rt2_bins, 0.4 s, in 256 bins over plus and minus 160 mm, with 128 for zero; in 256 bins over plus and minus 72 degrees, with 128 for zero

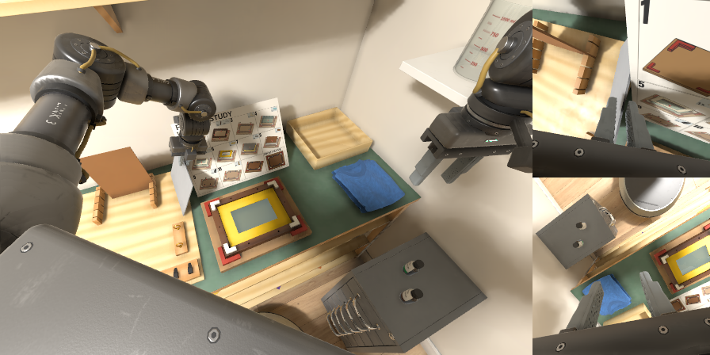R 450 -170 461, 0 0 -100, -42 91 0, 50. L 528 490 170, -6 43 -90, 68 -64 -35, 14. Base. Head 20 52. Camera 121 26 769, 58 21 -79, 34 -94 0

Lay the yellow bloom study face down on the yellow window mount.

0 128 128 128 128 128 128 138 126 130 120 128 128 128 222 128 128 128 128 128
